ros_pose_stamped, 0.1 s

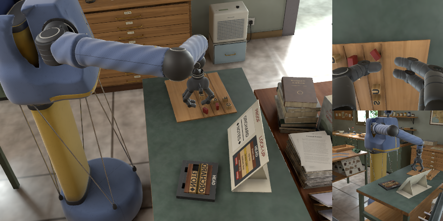R 673 -99 57, 0 -1 -100, -100 -6 0, 26, tips 0 -25 159, 15 24 160, -15 23 160. Camera 591 -1601 1289, -5 77 -64, 100 0 -7
pose: {position: {x: 0.6733, y: -0.0994, z: 0.0571}, orientation: {x: 0.728, y: -0.686, z: 0.003, w: 0.001}}
gripper: {position: 0.0260}
thumb: {thumb_x: 0.0000, thumb_y: -0.0251, thumb_z: 0.1588}
index: {index_x: 0.0152, index_y: 0.0237, index_z: 0.1601}
middle: {middle_x: -0.0152, middle_y: 0.0232, middle_z: 0.1599}

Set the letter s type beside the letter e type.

pose: {position: {x: 0.6802, y: -0.0393, z: 0.0574}, orientation: {x: 0.736, y: -0.677, z: 0.002, w: -0.001}}
thumb: {thumb_x: 0.0000, thumb_y: -0.0250, thumb_z: 0.1589}
index: {index_x: 0.0152, index_y: 0.0241, index_z: 0.1606}
middle: {middle_x: -0.0152, middle_y: 0.0233, middle_z: 0.1598}
